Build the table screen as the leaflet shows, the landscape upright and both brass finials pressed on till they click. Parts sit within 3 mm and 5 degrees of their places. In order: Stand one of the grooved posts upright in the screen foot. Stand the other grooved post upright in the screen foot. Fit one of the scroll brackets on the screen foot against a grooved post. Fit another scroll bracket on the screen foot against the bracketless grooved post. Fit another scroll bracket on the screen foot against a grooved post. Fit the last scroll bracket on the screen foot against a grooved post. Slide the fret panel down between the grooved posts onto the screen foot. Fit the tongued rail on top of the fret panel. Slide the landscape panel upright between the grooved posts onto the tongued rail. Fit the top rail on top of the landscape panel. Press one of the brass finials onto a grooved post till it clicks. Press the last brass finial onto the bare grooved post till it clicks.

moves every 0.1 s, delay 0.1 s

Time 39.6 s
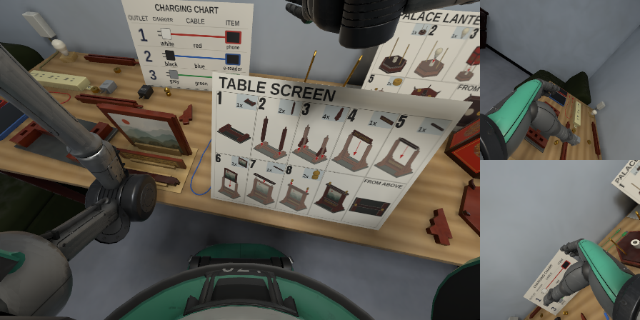C559 R512522353425509566566520572096t515488623i521606624m504606625r487607622l472604602e604494267 L404517318461538584591500542096t515512623i521394624m504394625r487393622l472396602e442584276 E501550

hold
E491497
E468489
E435478
E402467
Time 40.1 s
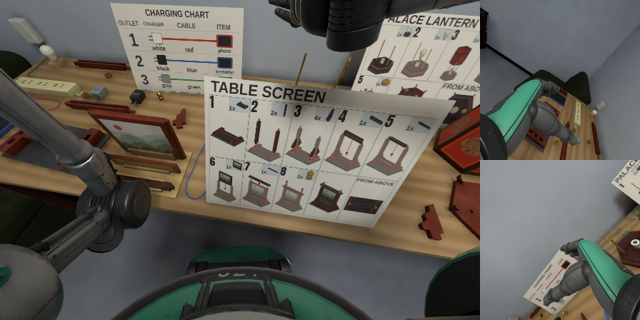C557 R498522353418509557558520579096t515488623i521606624m504606625r487607622l472604602e599495278 L394518306453538579586500551096t515512623i521394624m504394625r487393622l472396602e438584269 E494548

E376458
E361453
E361453
E375458
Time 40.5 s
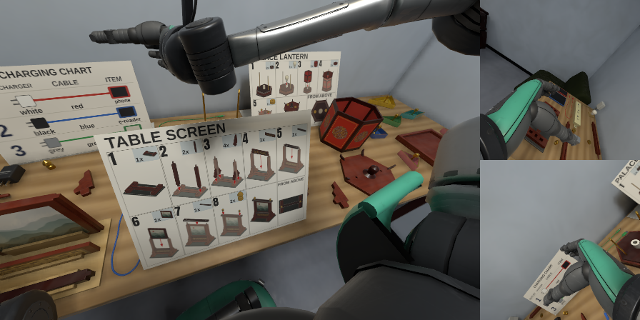C544 R434527331401509506508520598096t515488623i521606624m504606625r487607622l472604602e559499320 L370522237418538543546500589096t515512623i521394624m504394625r487393622l472396602e426589228 E462537

E401467
E437479
hold
hold
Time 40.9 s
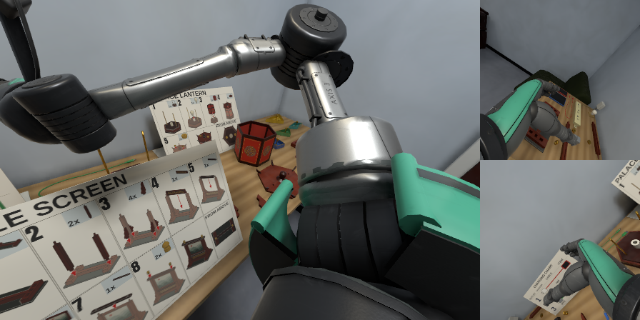C535 R403531302404509472474520594096t515488623i521606624m504606625r487607622l472604602e524503333 L374526191408538513513500599096t515512623i521394624m504394625r487393622l472396602e430593202 E443530

hold
hold
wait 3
E513500
E538500
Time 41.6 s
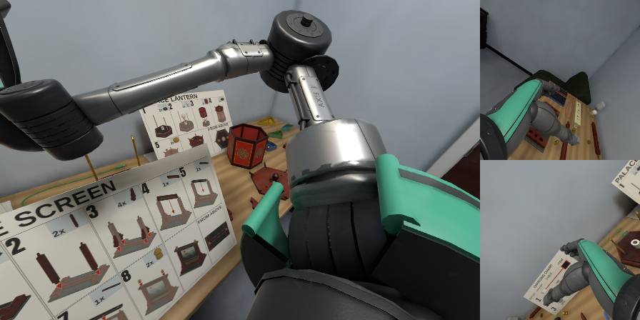C535 R402531301405509471473520594096t515488623i521606624m504606625r487607622l472604602e523503334 L375526190408538511512500599096t515512623i521394624m504394625r487393622l472396602e430593201 E442530

E572500
E605500
E629500
E640500
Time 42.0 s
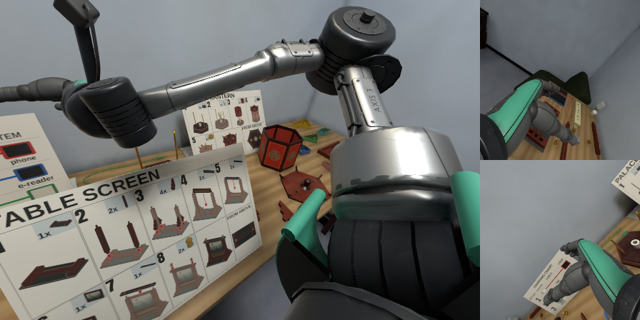C537 R430530327400509502504520598096t515488623i521606624m504606625r487607622l472604602e555502321 L370525230416538539542500591096t515512623i521394624m504394625r487393622l472396602e426592224 E460530

E637500
E619500
E590500
E553500
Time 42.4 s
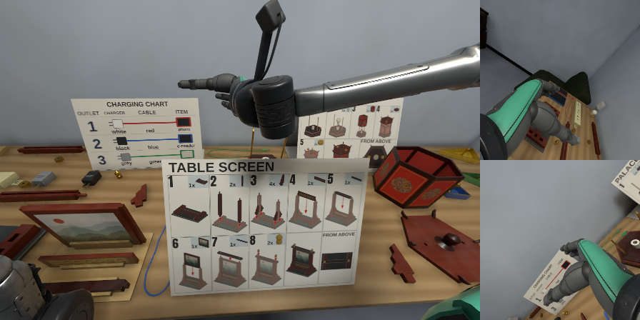C539 R494529349417509554555520581096t515488623i521606624m504606625r487607622l472604602e597501277 L392524299450538578584500554096t515512623i521394624m504394625r487393622l472396602e436591263 E492530

hold
hold
hold
hold
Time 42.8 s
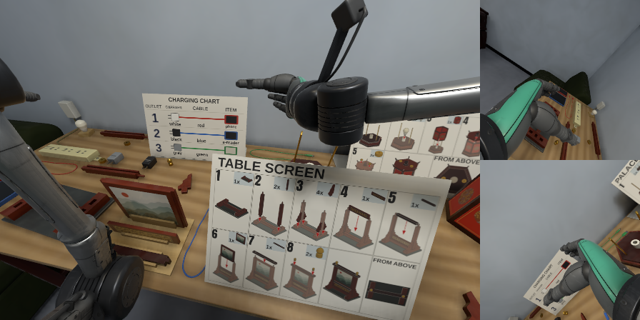C540 R510529349424509565565520573096t515488623i521606624m504606625r487607622l472604602e603501265 L402524312460538583590500543096t515512623i521394624m504394625r487393622l472396602e442591271 E500530

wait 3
B501504499
B502511498
B502519496
B503526495
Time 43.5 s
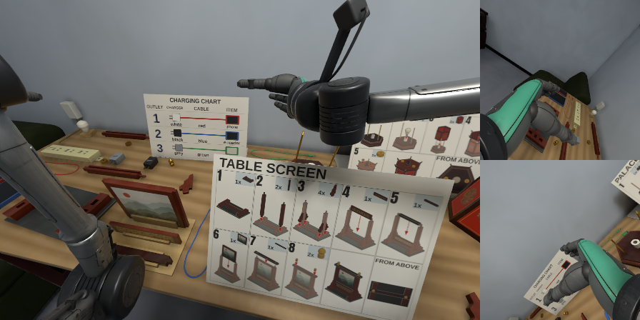C540 R510529349424509565565521573096t515488623i521606624m504606625r487607622l472604602e602501264 L403524312460538583590500543096t515512623i521394624m504394625r487393622l472396602e441591271 E500530

B505533494
B506540493
B506546491
B507551490
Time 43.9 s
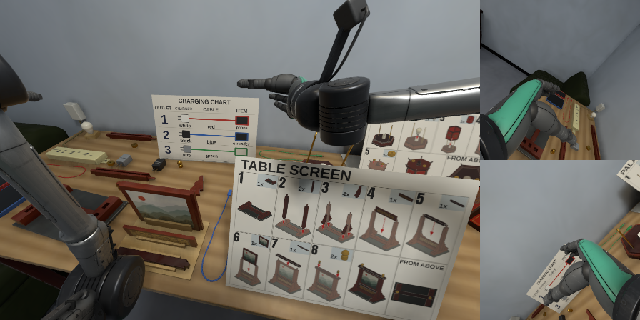C540 R510529349424509565565521573096t515488623i521606624m504606625r487607622l472604602e600501264 L402524312460538583590500543096t515512623i521394624m504394625r487393622l472396602e439591272 E500530

B508556489
B509560488
B510564487
B510567487
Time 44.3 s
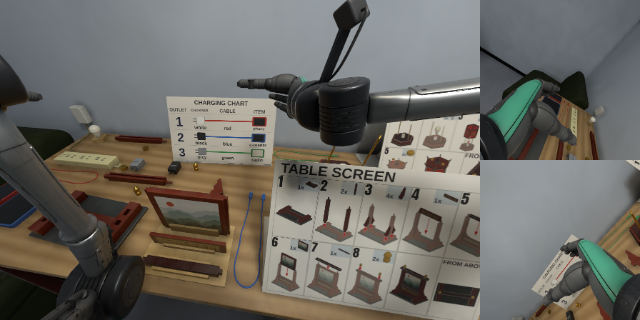C540 R510529349424509565565520573096t515488623i521606624m504606625r487607622l472604602e600501265 L403524312460538584590500543096t515512623i521394624m504394625r487393622l472396602e438591272 E500530

B510569487
B510571486
B511571486
B511570486
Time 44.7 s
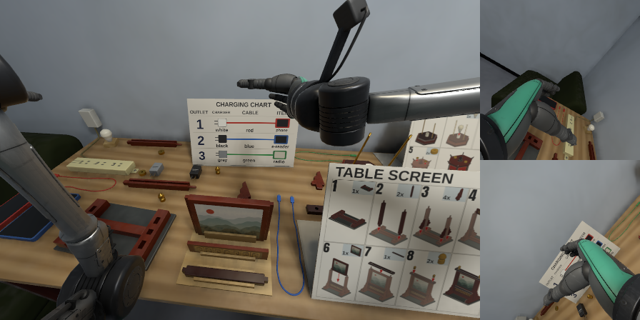C540 R510529349424509565565520573096t515488623i521606624m504606625r487607622l472604602e600501265 L403524312460538584590500543096t515512623i521394624m504394625r487393622l472396602e438591272 E500530

B510569487
B509567487
B509564488
R501499499 L501499499 B509561488
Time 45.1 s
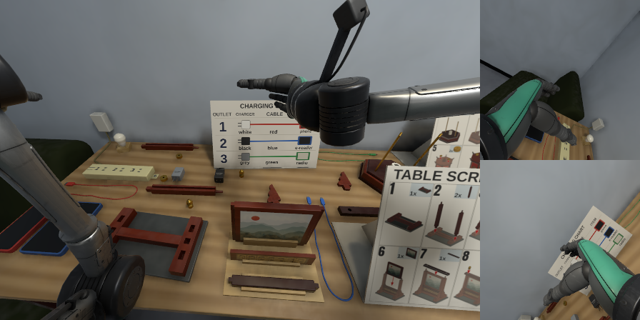C540 R511529349424509565565520573096t515488623i521606624m504606625r487607622l472604602e600501264 L403525312460538583590500543096t515512623i521394624m504394625r487393622l472396602e439591272 E500530

B508557489
B508551490
B507545491
B506539492
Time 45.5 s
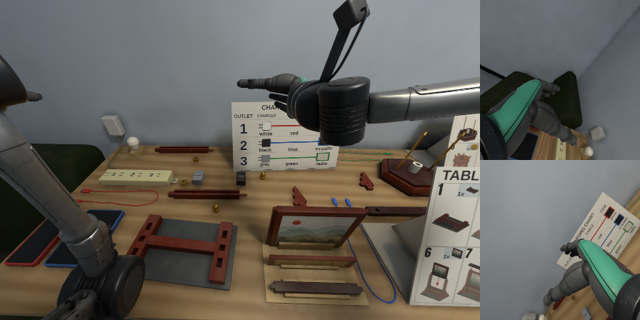C540 R511529349424509565565520573096t515488623i521606624m504606625r487607622l472604602e602501264 L403525312461538583590500543096t515512623i521394624m504394625r487393622l472396602e441591272 E500530

B504533494
B503526495
B502519496
B502511498
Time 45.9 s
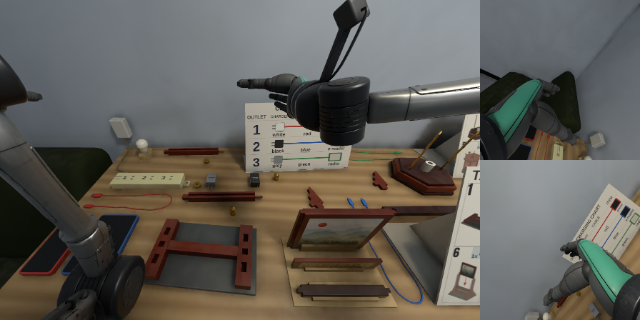C540 R511529349424509565565520573096t515488623i521606624m504606625r487607622l472604602e604501264 L403525312461538584590500543096t515512623i521394624m504394625r487393622l472396602e443591271 E500530

hold
hold
hold
hold
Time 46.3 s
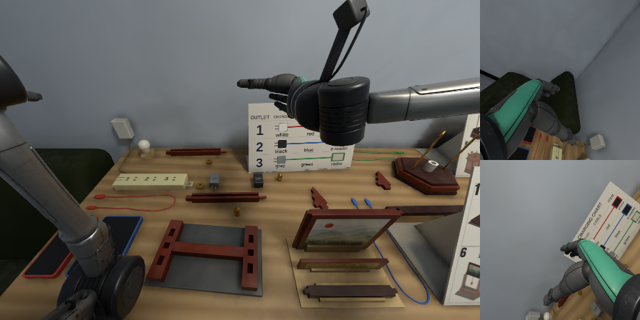C540 R511529349424509565565521573096t515488623i521606624m504606625r487607622l472604602e603501264 L403524312460538583590500543096t515512623i521394624m504394625r487393622l472396602e442591271 E500530

hold
hold
hold
hold
